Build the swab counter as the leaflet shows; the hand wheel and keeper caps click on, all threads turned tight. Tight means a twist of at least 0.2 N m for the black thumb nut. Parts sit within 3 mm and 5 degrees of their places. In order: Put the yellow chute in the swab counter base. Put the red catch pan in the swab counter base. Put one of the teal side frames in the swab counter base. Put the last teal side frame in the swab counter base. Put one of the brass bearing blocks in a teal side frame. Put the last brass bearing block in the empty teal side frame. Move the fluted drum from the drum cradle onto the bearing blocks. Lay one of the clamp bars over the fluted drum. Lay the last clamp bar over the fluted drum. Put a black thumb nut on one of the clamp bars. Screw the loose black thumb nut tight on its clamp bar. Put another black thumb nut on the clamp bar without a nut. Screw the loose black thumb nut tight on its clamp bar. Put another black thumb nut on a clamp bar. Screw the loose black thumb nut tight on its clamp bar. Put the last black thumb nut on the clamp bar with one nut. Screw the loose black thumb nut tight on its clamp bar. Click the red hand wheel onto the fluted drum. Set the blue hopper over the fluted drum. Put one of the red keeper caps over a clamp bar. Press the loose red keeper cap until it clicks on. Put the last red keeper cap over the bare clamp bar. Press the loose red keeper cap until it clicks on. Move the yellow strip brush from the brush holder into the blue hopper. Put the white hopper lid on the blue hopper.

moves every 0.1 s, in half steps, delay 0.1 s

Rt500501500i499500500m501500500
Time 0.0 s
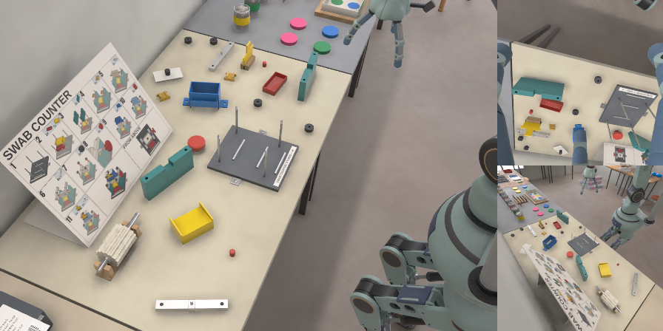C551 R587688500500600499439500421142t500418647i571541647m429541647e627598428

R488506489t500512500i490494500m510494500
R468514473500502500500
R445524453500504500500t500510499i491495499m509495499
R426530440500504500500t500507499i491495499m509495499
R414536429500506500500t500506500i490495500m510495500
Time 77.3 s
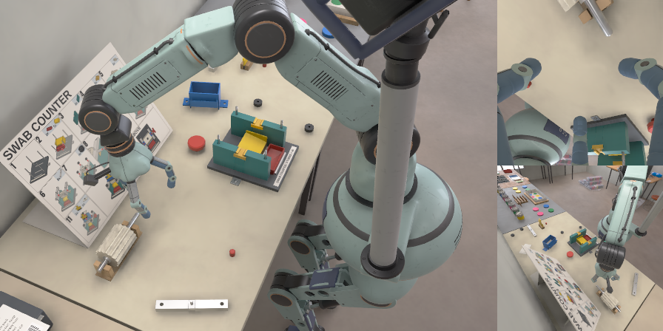C551 R445728403528596490498511599089t500447647i546526646m454526647e504629422

R431534430492488494500
R437534436492490496500
R452530450496494499500
R468524466496496499500
R484512484
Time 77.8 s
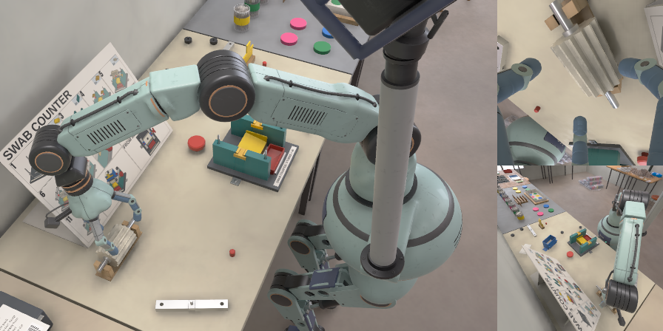C551 R430736387533594488490516598089t500447647i546526646m454526647e491653413

hold
hold
hold
R506522498501500502500
R513542494
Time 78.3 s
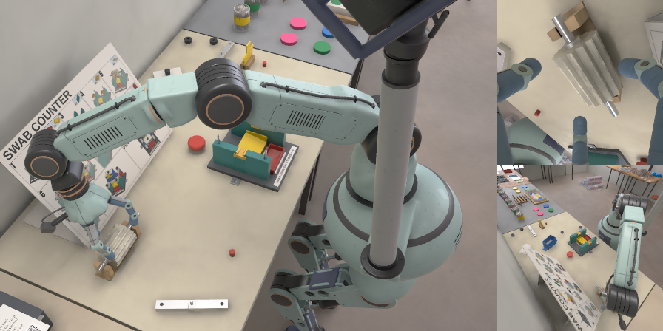C551 R430738387532594488490517598090t500447647i546526646m454526647e491653413

R513540494
R510530497
R506516498
hold
R500500500
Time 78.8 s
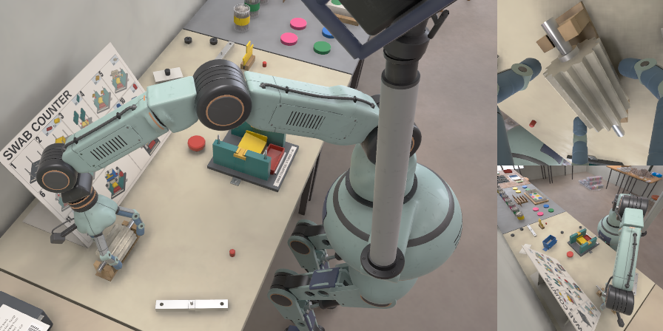C551 R432745386532594488490516598090t500447647i546526646m454526647e490654412

hold
Rt500506500i494497500m505497500
Rt500512497i489494496m510494496
Rt500512495i489494495m510494495
Rt500507497i497498500m505498498
Rt500507501i489492501m508498502
Rt500515500i478485497m518492499
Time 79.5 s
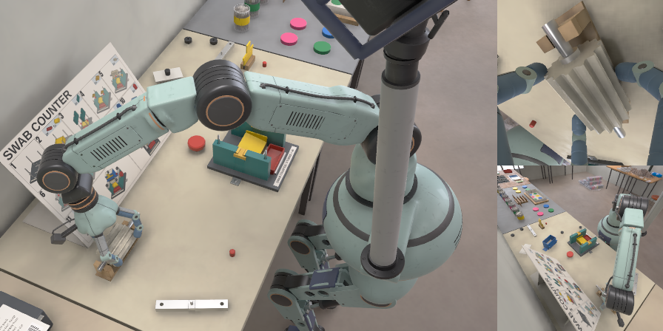C551 R432745386532594488490516598076t500455644i541525645m461521644e490654412

R498496501t500521497i469480491m526488494
R500478500m525490493
R501456502t500520495i470479489m521497495
R507436508i472478490m517502496
R518428517i473476490m516503496
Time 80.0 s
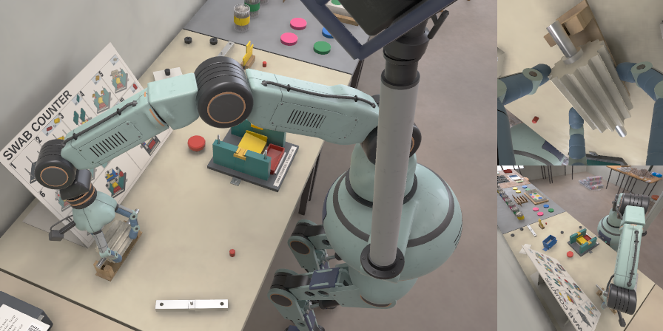C551 R433739386532594488490516598065t500459646i540526646m469512644e492649413

R540434538m517503496
R561446558
R573462571i472475490m516503496
R581474575
R584480578
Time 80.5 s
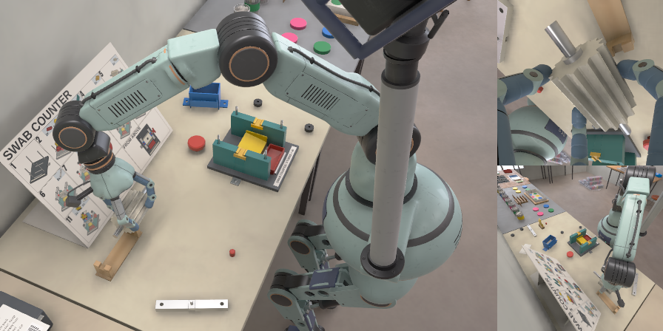C551 R447725400532594487490517598066t500460645i544525646m472516644e506627423

R587480579t501516496m514502497
R588480577
R588480577t501516496m512503497
R585478575
R586478577
